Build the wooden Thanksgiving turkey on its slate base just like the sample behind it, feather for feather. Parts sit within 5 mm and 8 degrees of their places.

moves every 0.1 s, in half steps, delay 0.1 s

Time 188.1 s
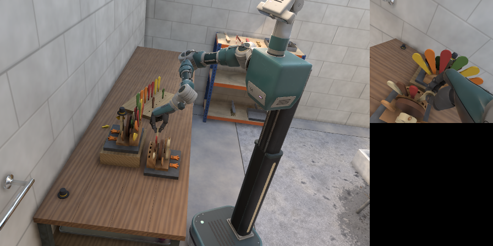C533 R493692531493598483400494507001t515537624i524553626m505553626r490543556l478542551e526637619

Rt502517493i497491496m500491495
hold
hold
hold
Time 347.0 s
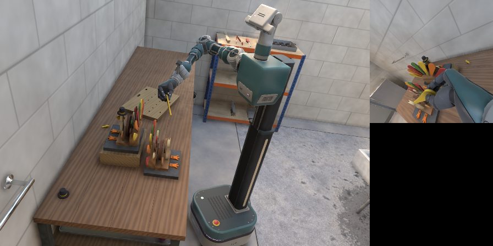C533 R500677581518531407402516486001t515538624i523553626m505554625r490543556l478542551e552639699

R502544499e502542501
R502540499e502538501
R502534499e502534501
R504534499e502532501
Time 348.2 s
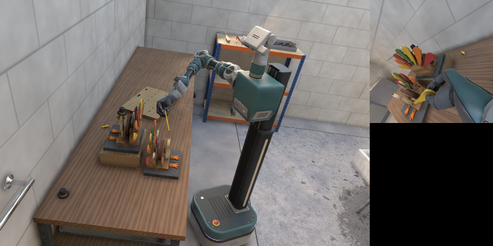C533 R500701581518531407402516486001t515538624i523553626m505554625r490543556l478542551e552663699

R502516499e501522502
hold
Rt503521492m500492496
hold
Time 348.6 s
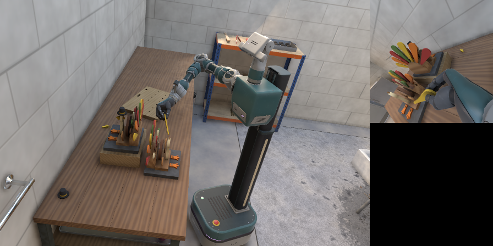C533 R500705581518531407402516486001t515538624i523553626m505554625r490543556l478542551e552668700

hold
hold
R493484504
R483470510
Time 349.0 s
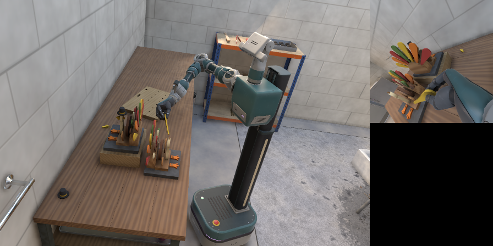C533 R500705581518531407402516486001t515538624i523553626m506554625r490543556l478542551e552668700

R474470514
R472488511
R470496511
R468498510
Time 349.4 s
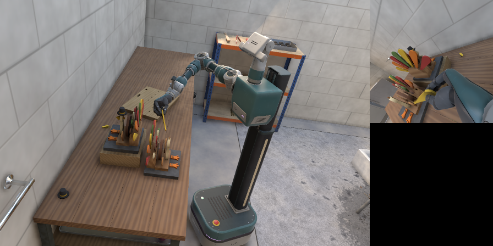C533 R495701584518531407402516486001t515538624i523553626m506554625r490543556l478542551e552664700

R468498510
R471498509
R465508482
R458522449e440518461
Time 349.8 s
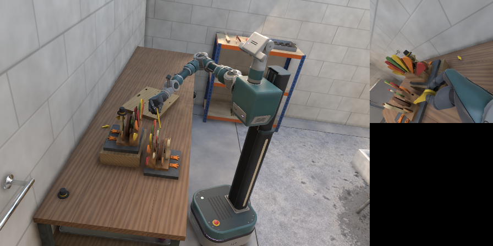C533 R488700586519531407402516486001t515538624i523553626m506554625r490543556l478542551e551665699

R466528435e433508455
R488518445
R508512461500500500500e479508480
R515510467
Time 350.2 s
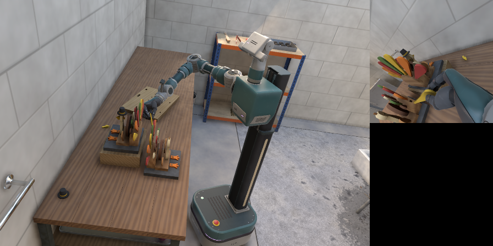C533 R481705577519531407402516485001t515538624i523553626m506554625r490543556l478542551e540667691

R511512468
R509510467
R508508469499502502500
R507504481
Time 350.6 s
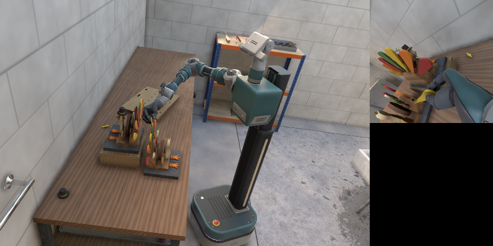C533 R482707571519531407402516485001t515538624i523553626m506554625r490543556l478542551e538674689

hold
R502498499
hold
hold
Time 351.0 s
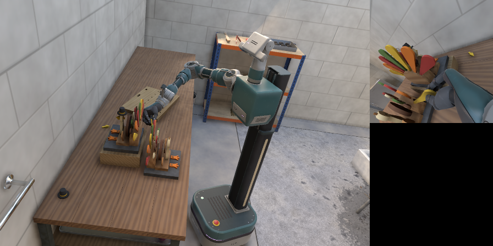C533 R483708568518531407402516486001t515538624i523553626m506554625r490543556l478542551e537677688

R498504491496502499500
R496510484493504496500
R496512482493504496500
R499506487
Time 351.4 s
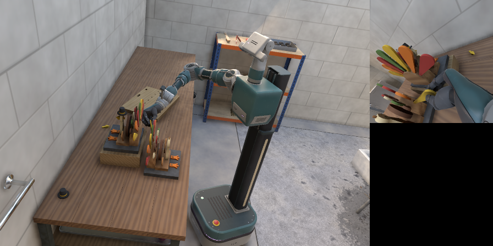C533 R482709567517528405402517487001t515538624i523553626m506554625r490543556l478542551e537680687

R502502492
R503502495
R497502495
R495502497
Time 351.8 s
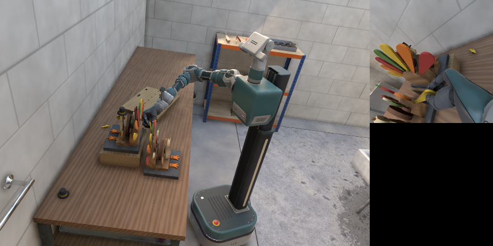C533 R481710565517527405402517487001t515538624i523553626m506554625r490543556l478542551e537683685

R505504497501506504500e510522501
R518506501502514509500
R527498501507518512500
R526488497513518512500
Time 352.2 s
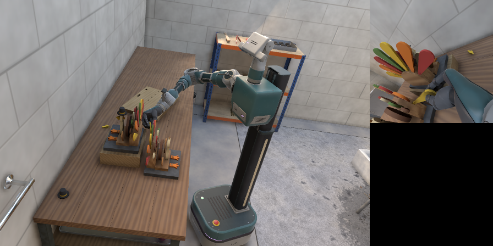C533 R482711565511528405401514493001t515538624i523553626m506554625r490543556l478542551e539687685

R526478488520518512500e504520493
R527476484522518512500e493510488
R527474483520516512500e486510482
R525478484516514509500e487514480
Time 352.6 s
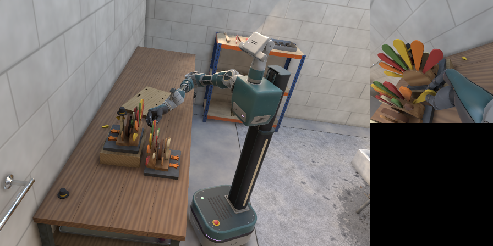C533 R486707564496541409400505507001t515538624i523553626m506554625r490543556l478542551e541693684

R517488490511508505500
hold
R502500499
hold
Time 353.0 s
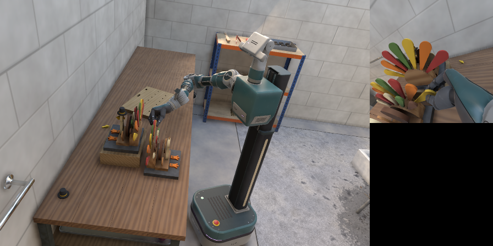C533 R489706563490546412401502512001t515538624i523553626m506554625r490543556l478542551e539695681

Rt505522492m500493497
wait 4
R502498499
hold
hold
R503504490
R503508482
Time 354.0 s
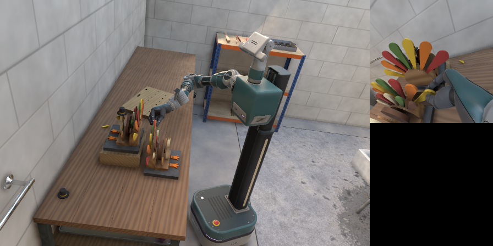C533 R489706562491546412401502512001t515538625i523553626m506555625r490543556l478542551e539695681

R501512480
R502508484t503516494i498490496m499494497
R503504490t501506498i499497499m500498499
Rt500499500i500501500m500501500
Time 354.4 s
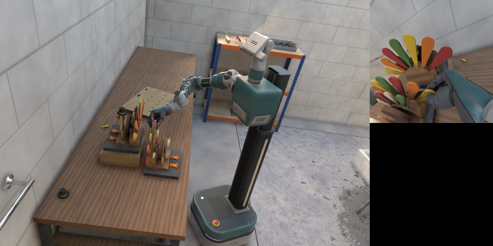C533 R489707559491546412401502512001t515538625i524553626m506555625r490543556l478542551e538698678

Rt500499500i500501500
Rt500498500i500502500m500502500
Rt500498500i499502500m500503500
Rt500495500i499507500m500506500r500499501l500499501
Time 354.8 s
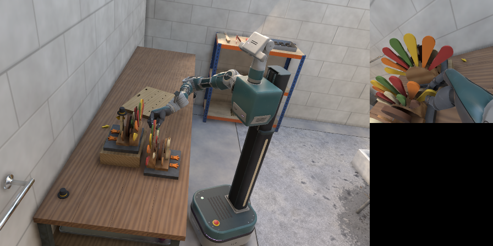C533 R489708559491546412401502511006t515536625i524555626m506557625r490543556l478542551e538699677

Rt500492500i500513500m500509500r500500503l500500503
Rt500494500i501509500m500506500r500499504l500499504
Ri501504499r500499503l501498506
Rr500497504
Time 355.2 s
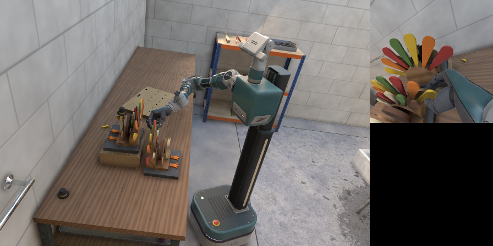C533 R489708559491546412401502511022t515529625i524566626m506565625r490542560l478541554e538699678

Rr500498504l500500502
Rr500498503l500500502
Rr500500502
Rr500500502l501499502
hold
Rr500501501
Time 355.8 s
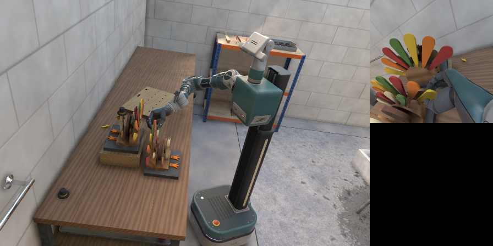C533 R489708559491546412401502511022t515528625i524566625m506565625r490539565l479539560e538699678

hold
R504494509
R507482529
R509460550
R511434561
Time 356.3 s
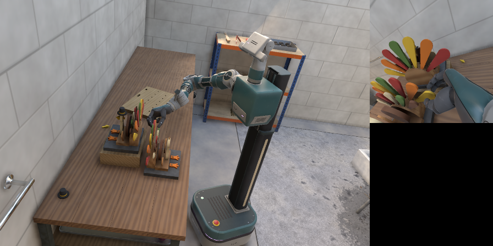C533 R489704564491546412401502512022t515528625i524566625m506565625r490540566l479539560e540694683

R509410550
R505392528
R502384501
R499382481e459468474
